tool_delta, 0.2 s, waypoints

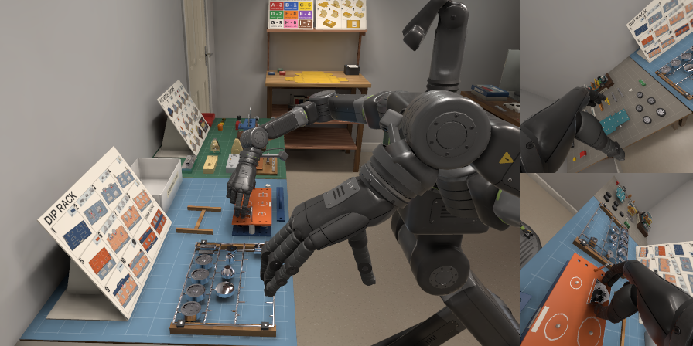R -52 621 1090, -15 99 2, -18 0 -98, 47, tips 15 16 125, 23 78 125, 6 78 125, -10 40 66, -21 39 60. L 74 317 394, 0 100 0, 100 0 -3, 96, tips 15 12 123, 21 -106 124, 4 -106 125, -13 -107 122, -28 -104 102. Base. Camera 687, 0 42 91, 100 0 0

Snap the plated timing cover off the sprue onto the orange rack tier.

R498499490500500500499t500499500i500500500m500500500r500500500l500500500 L500500500 B500500500
